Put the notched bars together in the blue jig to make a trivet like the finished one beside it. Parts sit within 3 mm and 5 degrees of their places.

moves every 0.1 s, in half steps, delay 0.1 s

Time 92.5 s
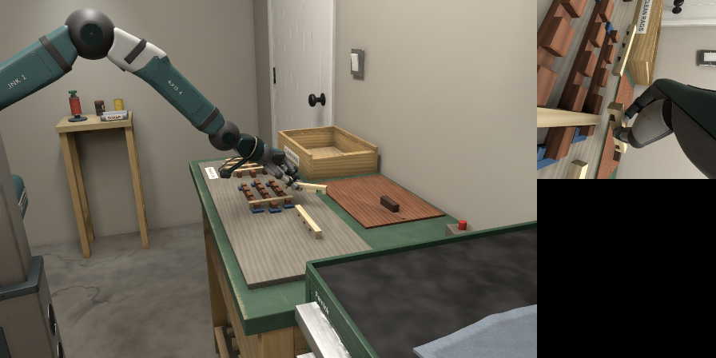C519 R511596521569568475537498593000t515534624i516558625m506541564e408498480

B430494579
B432495575
B435495572
B438495570
B442495565
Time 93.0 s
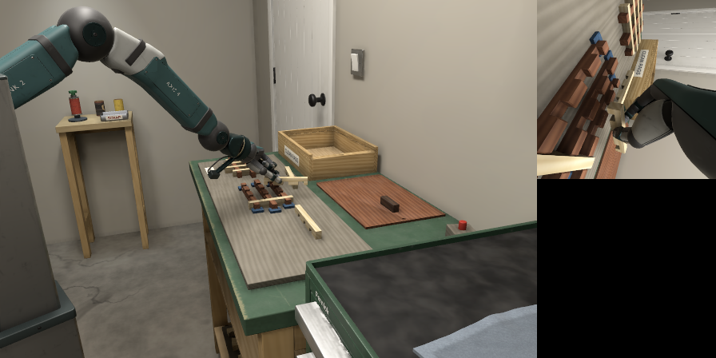C519 R498596534573568496507498600000t515534624i516558625m506541564e413498464

R501500499 B447496558
B451497552
B457497545
B462498539
R498500501 B468498532
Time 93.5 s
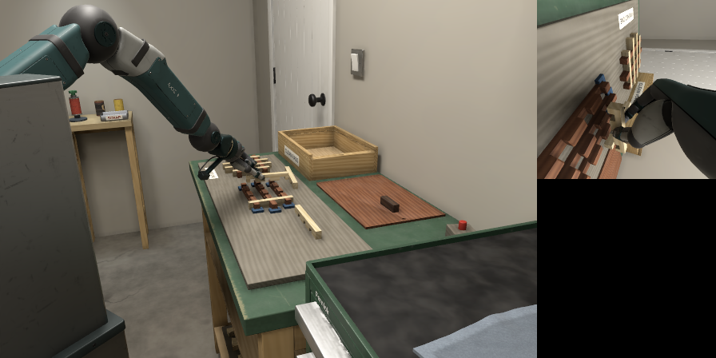C519 R486596541572568513484498599000t515534624i516558625m506541564e419498453

B475499524
R500500500 B481499516
R500500500 B487499510
B494499505
R500500500
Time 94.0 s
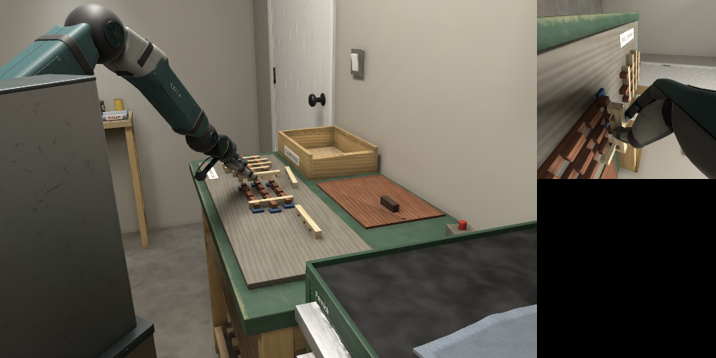C519 R482596542570568520475498597000t515534624i516558625m506541564e423498448

hold
hold
hold
hold
hold
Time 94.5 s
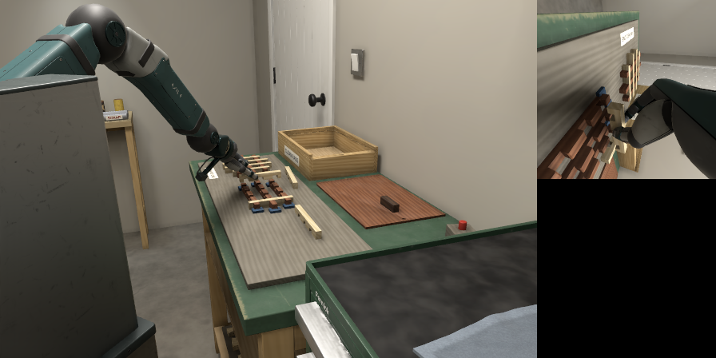C519 R482596542570568520475498597000t515534624i516558625m506541564e423498448

hold
hold
R498506504501498497500
R495510508500496496500
R496512509500496496500
